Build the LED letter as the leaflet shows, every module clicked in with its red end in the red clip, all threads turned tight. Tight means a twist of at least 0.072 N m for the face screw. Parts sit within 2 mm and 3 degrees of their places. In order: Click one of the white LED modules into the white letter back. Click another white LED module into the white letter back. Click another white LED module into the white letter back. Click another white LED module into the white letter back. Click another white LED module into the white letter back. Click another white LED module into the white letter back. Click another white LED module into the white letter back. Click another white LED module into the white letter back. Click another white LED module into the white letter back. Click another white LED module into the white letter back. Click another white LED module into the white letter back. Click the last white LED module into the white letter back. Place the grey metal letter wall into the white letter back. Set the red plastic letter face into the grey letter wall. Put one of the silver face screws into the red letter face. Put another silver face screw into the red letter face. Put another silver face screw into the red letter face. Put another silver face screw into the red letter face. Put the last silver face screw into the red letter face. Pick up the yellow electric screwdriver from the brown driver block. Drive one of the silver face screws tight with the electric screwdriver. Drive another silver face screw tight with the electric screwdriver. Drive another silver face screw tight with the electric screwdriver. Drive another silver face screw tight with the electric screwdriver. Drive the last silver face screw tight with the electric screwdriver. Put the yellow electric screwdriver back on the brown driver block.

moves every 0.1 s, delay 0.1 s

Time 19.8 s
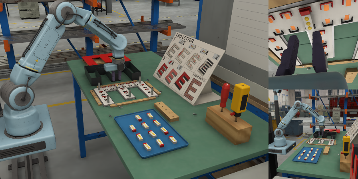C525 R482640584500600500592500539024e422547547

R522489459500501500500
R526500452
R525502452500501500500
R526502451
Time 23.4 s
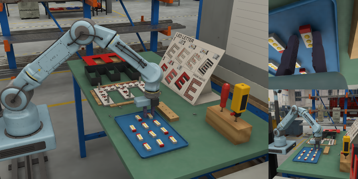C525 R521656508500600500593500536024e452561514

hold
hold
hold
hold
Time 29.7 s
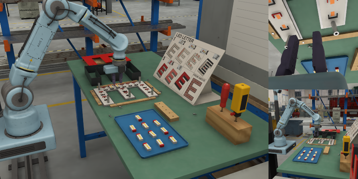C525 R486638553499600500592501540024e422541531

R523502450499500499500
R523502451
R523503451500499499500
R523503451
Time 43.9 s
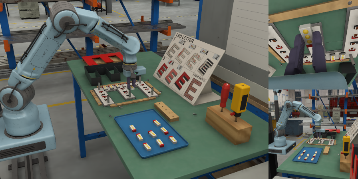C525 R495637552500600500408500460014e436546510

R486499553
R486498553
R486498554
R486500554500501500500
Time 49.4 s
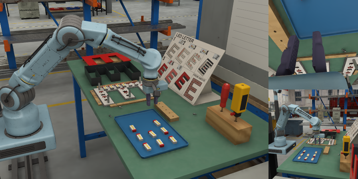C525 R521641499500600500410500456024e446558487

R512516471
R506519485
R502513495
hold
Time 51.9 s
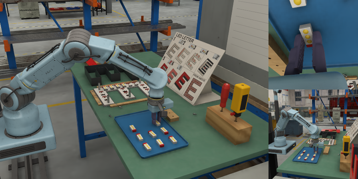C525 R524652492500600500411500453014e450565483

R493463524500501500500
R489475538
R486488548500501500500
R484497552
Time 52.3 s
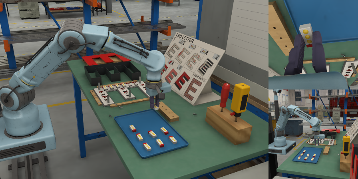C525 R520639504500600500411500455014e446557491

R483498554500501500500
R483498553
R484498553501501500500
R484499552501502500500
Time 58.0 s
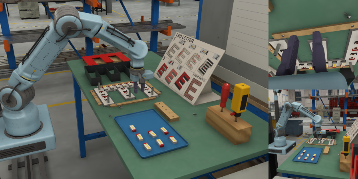C525 R506639526499600500410499457024e439550499

R512502446499499500500
R511502446500499500500
R511502446500499499500
R511501446500499499500
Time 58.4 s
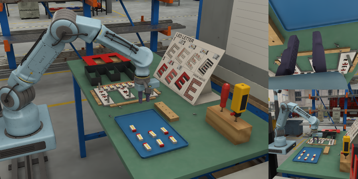C525 R511640503500600500410500456024e439552488

R511501446500499500500
R511503446500499500500
R511505447500498500500e505515473
R510509452e506517475
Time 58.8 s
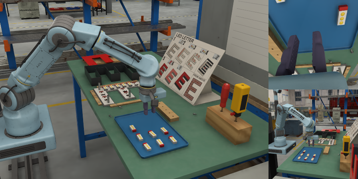C525 R516641480500600500411500454024e441557477

R508516465e507515482
R504520483e507512489
R501513494
R500505498
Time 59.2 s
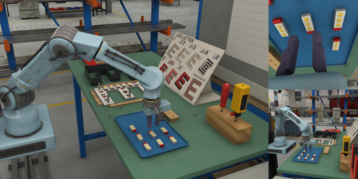C525 R518648469500600501411500454024e443562472

hold
hold
R499510502500499500500
R498520504500498500500
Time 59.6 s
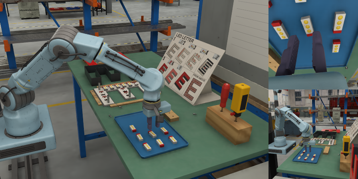C525 R518649470500600500412500453024e444563471

R499522503
R500516502
R501509501
R503503501
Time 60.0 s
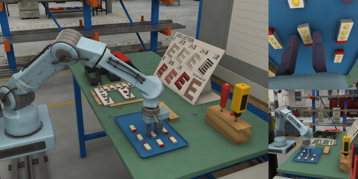C525 R517656471500600500412500452024e446565471

hold
hold
R500500500500500500475
hold
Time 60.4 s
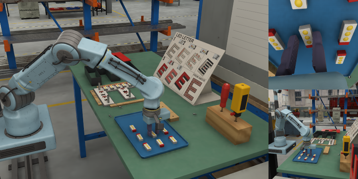C525 R518656471500600500412500452022e446566471

hold
hold
hold
hold
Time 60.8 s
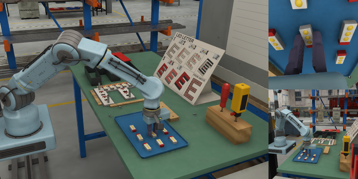C525 R518657471500600500412500452014e446566471

hold
hold
R499486500
R499471502
R498462511
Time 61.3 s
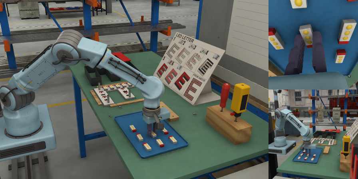C525 R518652471500600500412500452014e444563472

R497464523
R495475537500501500500
R494487549
R493496554500501500500
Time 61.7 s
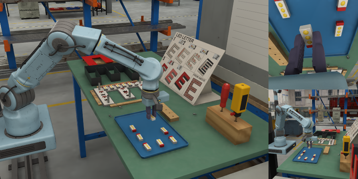C525 R516640483500600500412500453014e441556480

R493498555500501500500
R493499553500501500500
R493499553500501500500
R493499554500502500500
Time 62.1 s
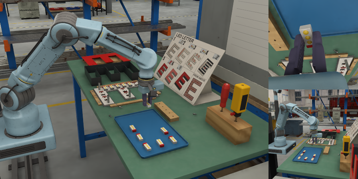C525 R513639506500600500411500454014e441552491

R493499554
R493499554
R492498554501501500500
R493499553e505503523
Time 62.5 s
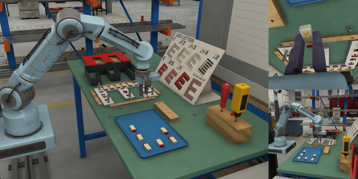C525 R510638530500600500410500456014e442552503

R493499553500501500500e506505524
R493499554500502500500
R493498554
R493499554500501500500
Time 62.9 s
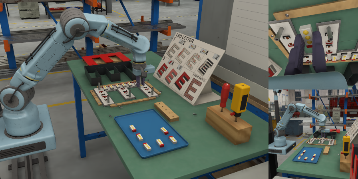C525 R507638554500600500409500458014e444554515

R493499553500501500500
R493499554501501500500
R493499553501501500500
R493501553500501500500
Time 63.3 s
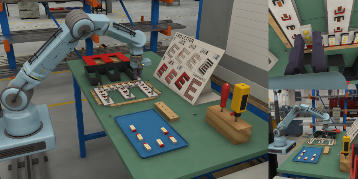C525 R504637577500600500409500459014e446559528

R493505549500501500500
R495518534500501500500
R498530519
R500533508
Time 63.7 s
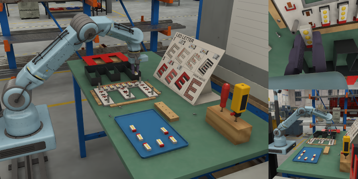C525 R502642595500600500408500461014e449566539

R500527502
R500515500
R500505499
hold
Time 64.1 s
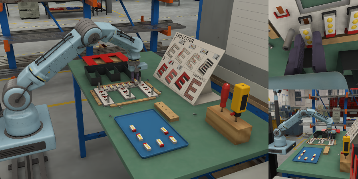C525 R502652596500600500408500461014e451569540

hold
R501503499500501500500
R502506498500501501500
R501507499
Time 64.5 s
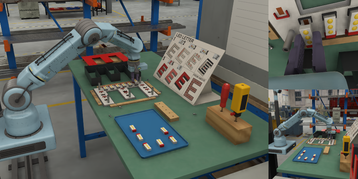C525 R502653596500600500408500462014e452569540

R500505500
R500504500
R500504500
R500505500
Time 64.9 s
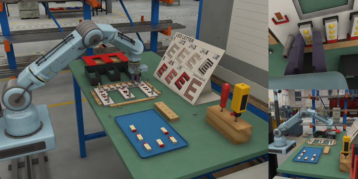C525 R502655596499600500408499462014e452570541

R500506500
R500509500
R500511500
hold
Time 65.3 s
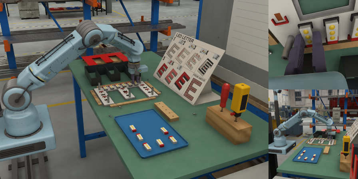C525 R502655596500600500408500462014e452570541

R500510499
R500510499499500501500
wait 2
R500506499
R500503499499500501510
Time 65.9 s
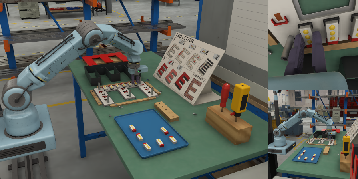C525 R502655596500600500408500462014e452570541

R500503499500500501504
hold
R500500500500500500500
hold
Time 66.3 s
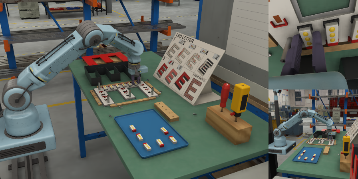C525 R502656595499600500408499462018e452571541

hold
R499486500
R499470498500500500506
R499458492
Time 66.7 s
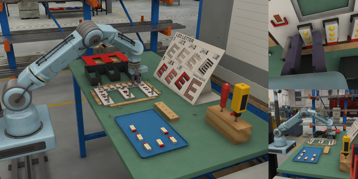C525 R502652595499600500408499462018e450568540

R499458482
R499473466e490478472
R498490451
R499501444500501500500
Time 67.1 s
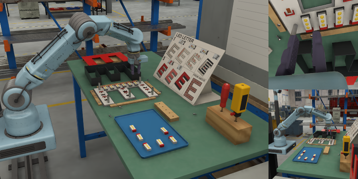C525 R502638584500600500408500462024e446558529

R498502445
R498502444
R499502444
R499502445
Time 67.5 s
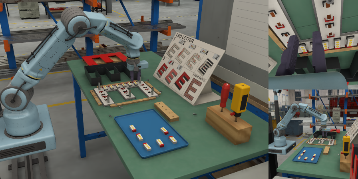C525 R501638560500600500407500463024e441551514

R499502444
R498502443499501500500
R498502445
R499502445
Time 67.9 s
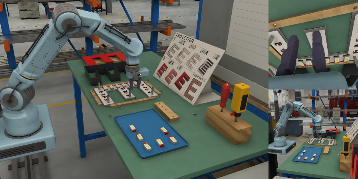C525 R500639535500600500407500463024e436547502

R499502444
R498502444
R498502445
R499501444500501500500
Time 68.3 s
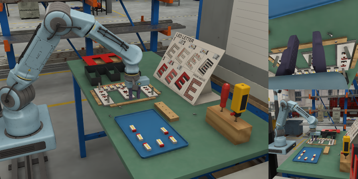C525 R499640508500600500407500463024e432545492

R499502444e493502473
R498505444e495504472
R499509449
R499515464
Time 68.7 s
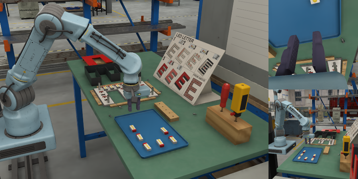C525 R498642487500600500407500464024e429547480

R500520481
R500514493
R500505498
hold
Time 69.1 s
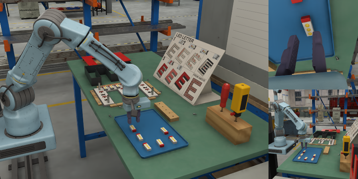C525 R498648479500600500407500464024e431549477

R500500500
R500502500
R499510503
R499518505500499500500
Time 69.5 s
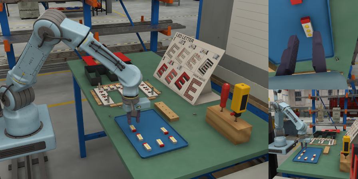C525 R498648479500600500407500464024e432550477

R499519503
R500515501500499500500
R501509501
R502503501
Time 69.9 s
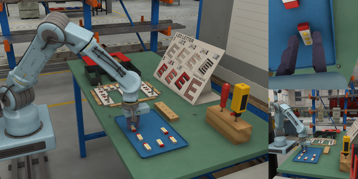C525 R498656480500600500407500463024e435552476

hold
hold
R500500500500500500475
hold
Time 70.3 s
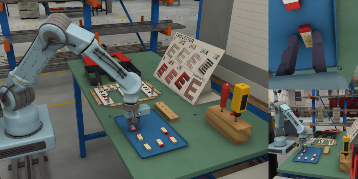C525 R498656481500600500407500463022e435553476

hold
hold
hold
hold
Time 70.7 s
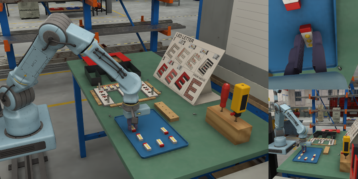C525 R498656481500600500407500463014e435553476

hold
hold
R500485501
R499471502500502500500
R495463511500512500500
